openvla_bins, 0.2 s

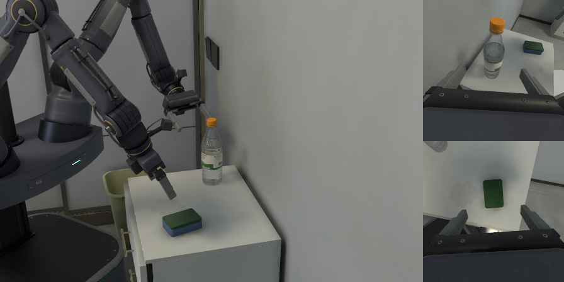R -130 112 1361, 36 75 56, 50 35 -79, 108. L -55 -57 1689, 49 75 -45, -83 24 -51, 110. Camera 1291, -1 -91 -41

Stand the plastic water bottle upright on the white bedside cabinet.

done
